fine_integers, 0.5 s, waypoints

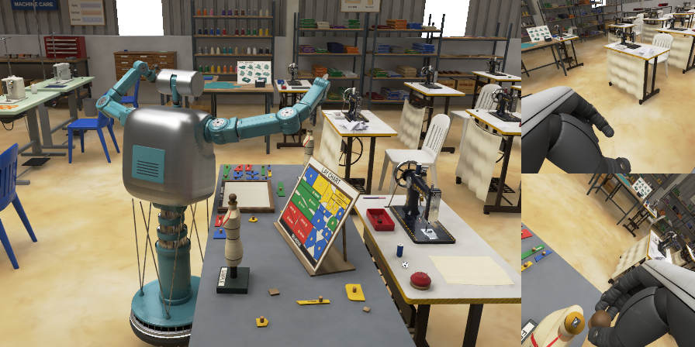R 523 -508 337, 0 0 -100, 89 46 0, 17, tips 15 28 124, 23 61 125, 7 60 125. L 498 347 410, 11 -56 -82, -98 -20 0, 19, tips 15 -23 124, 16 -71 125, 7 -43 74. Base. Camera -1616 -1302 854, 84 43 -33, 46 -89 1
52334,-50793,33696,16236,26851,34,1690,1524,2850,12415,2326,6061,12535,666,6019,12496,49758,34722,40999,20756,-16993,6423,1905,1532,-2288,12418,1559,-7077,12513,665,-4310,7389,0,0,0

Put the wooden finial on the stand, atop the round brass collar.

51598,-49458,32357,16236,26732,240,233,1551,3935,12125,2242,5595,12403,612,5434,12232,49781,34724,40993,20757,-16995,6425,1929,1549,-2296,12422,1560,-7026,12509,664,-4315,7405,3,4,1
